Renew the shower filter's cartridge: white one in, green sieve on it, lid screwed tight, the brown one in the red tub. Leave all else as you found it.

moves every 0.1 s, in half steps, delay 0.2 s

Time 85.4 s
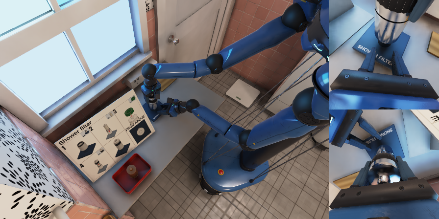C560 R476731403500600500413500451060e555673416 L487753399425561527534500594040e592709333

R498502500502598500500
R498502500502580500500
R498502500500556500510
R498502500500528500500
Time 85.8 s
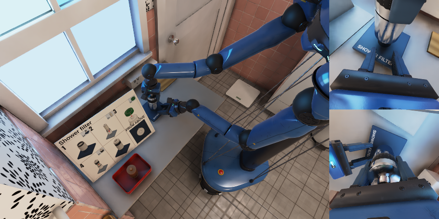C560 R476731402500600500403500523060e555673416 L487753399425561527534500594040e592709333

R498502500502510500500
hold
hold
R498500500
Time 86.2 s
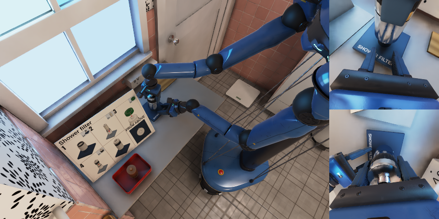C560 R476731402500600500409500542070e555673416 L487753399425561527534500594040e592709333

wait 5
R498502502
hold
hold
hold
R500500502500478500500
R500500502500454500500
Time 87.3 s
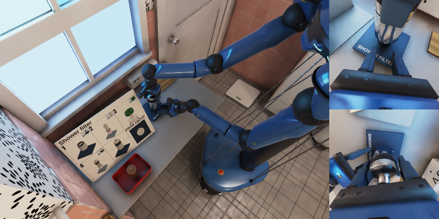C560 R476731403500600501409500541070e555673416 L487753399425561527534500594040e592709333

R498502500500428500500
R498500500500408500500
R498500500500398498500
R498502500500396498500
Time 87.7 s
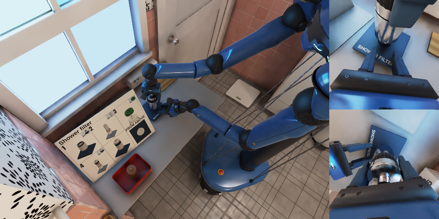C560 R476731403500600501400500510070e555673416 L487753399425561527534500594040e592709333

R498500500500396500500
R498500500500396500500
R498502500500398500500
R498502500500398500500
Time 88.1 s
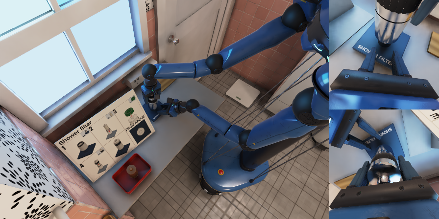C560 R476731403500600501423500437070e555673416 L487753399425561527534500594040e592709333

R500500500500396498500
R500500500500396498500
R498502500500396500500
R498502502500396500500
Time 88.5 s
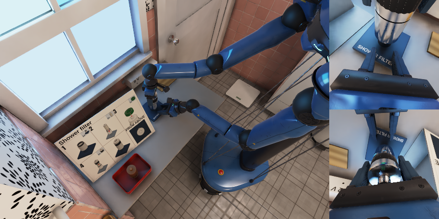C560 R476731403500600500490500400070e555673416 L487753399425561527534500594040e592709333

R498500500500396500500
R498500500500396500500
R498500500500398500500
R500502500500398500500
